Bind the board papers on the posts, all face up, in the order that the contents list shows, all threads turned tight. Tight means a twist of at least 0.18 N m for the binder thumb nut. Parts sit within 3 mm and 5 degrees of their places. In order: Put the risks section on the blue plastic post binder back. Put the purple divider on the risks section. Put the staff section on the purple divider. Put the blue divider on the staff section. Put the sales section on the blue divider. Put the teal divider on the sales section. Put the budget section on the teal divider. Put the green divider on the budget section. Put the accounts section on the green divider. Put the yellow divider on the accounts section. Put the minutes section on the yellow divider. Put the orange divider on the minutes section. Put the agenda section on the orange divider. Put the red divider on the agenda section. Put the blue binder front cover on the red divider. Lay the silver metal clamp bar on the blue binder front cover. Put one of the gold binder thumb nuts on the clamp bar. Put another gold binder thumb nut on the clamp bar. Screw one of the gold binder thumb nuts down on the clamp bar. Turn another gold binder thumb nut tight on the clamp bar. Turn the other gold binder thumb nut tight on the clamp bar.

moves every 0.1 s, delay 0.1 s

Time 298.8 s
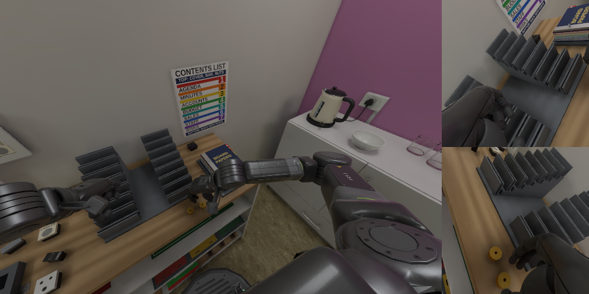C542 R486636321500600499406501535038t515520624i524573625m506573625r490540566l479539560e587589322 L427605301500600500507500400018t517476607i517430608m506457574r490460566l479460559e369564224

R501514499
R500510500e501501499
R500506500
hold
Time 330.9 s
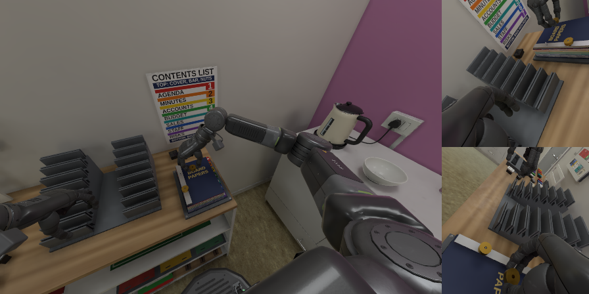C542 R474614346500600500404500473018t516529625i524562626m507563625r490543556l478542551e569579333 L407605292501600501485501401062t515492624i524415625m506415625r490459566l479461560e370548198

R476503501501492500500
R485501501501495501500 L501499500499500500500
R490501500500497501500t500511497i499496499m499494498r500500499
R496499500
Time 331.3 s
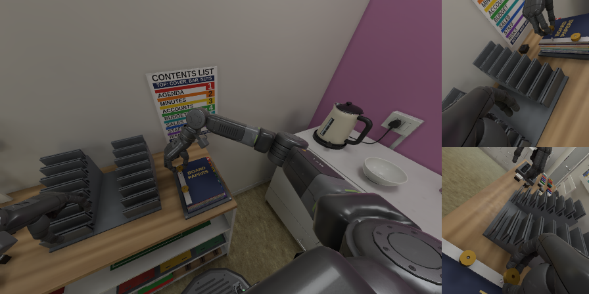C542 R462616346500600500408500461018t516529625i524562626m507563625r490543556l478542551e555580334 L405605291500600500489500401062t515492624i524415625m506415625r490459566l479461560e370549195

Ri499496498
Ri499495498
hold
hold
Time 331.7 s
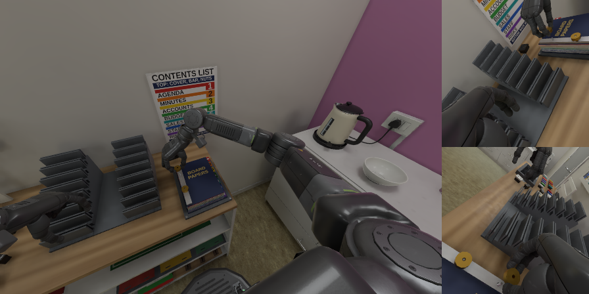C542 R461616346500600500408500460019t516529625i524562625m506563625r490543556l478542551e554580334 L405605291500600500489500401062t515492624i524415625m506415625r490459566l479461560e370549195

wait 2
R503499500 L503499500
R504499501 L504499500
hold
R502499500 L502498499
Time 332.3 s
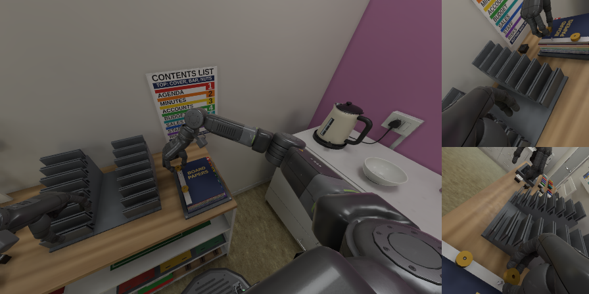C542 R461616347500600500408500460019t516529625i524562625m506563625r490543556l478542551e554580334 L405605291500600500489500401062t515492624i524415625m506415625r490459566l479461560e370549196

hold
hold
hold
R502501499
R502503499
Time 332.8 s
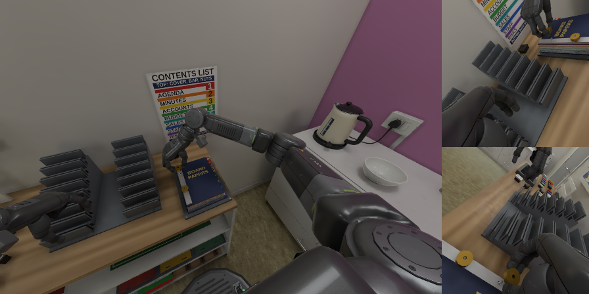C542 R462616347500600500408500460019t516529625i524562625m506563625r490543556l478542551e554580334 L405605291500600500489500401062t515492624i524415625m506415625r490459566l479461560e370549196

R502504500
R502503500
R502503500
R502503500
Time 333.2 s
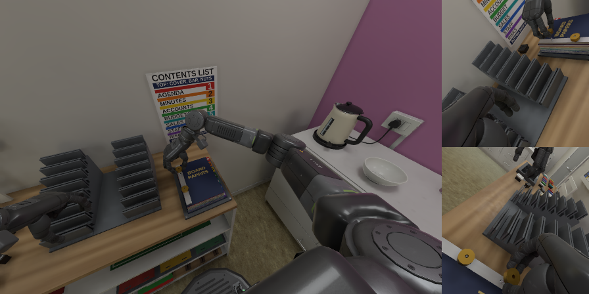C542 R462618347500600500408500460019t516529625i524562625m506563625r490543556l478542551e554581334 L405605291500600500489500401062t515492624i524415625m506415625r490459566l479461560e370549195

R501504500
R501504500
R501504499t499511497
R502503499
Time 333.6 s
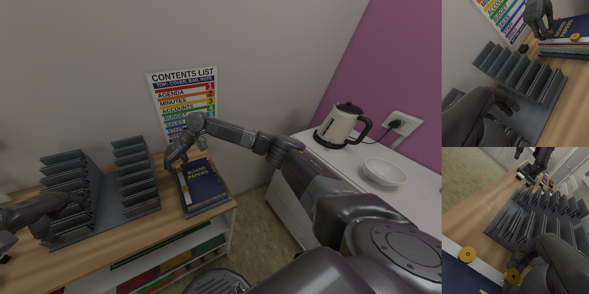C542 R462620347500600500408500460019t515529625i524562625m506563625r490543556l478542551e554582333 L405605291500600500489500401062t515492624i524415625m506415625r490459566l479461560e370549195

R502503499
R502503500
R501504500
R501504499t501512497m500493497
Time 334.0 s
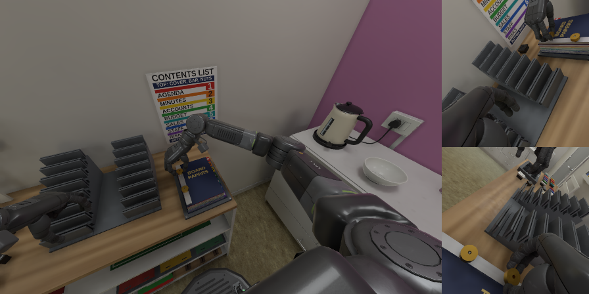C542 R462622347500600500408500460019t514529625i524562625m506564625r490543556l478542551e555583333 L405605291500600500489500401062t515492624i524415625m506415625r490459566l479461560e370549195

R501504499t501513497
R501504499
R501504500t501513496
R501504500t501514496
